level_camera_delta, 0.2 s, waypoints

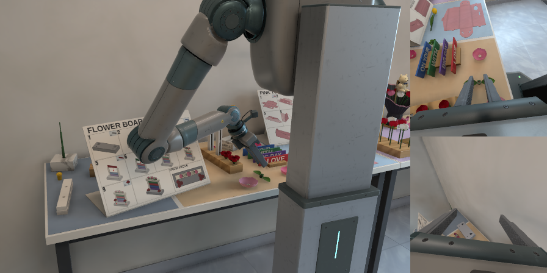R 202 51 1624, -91 35 21, 31 25 92, 128. L 229 515 1277, 55 79 25, 42 0 -91, 30. Base. Camera 585, 0 31 95, 100 -1 0

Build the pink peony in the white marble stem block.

R500500500 L503519503 B500500500
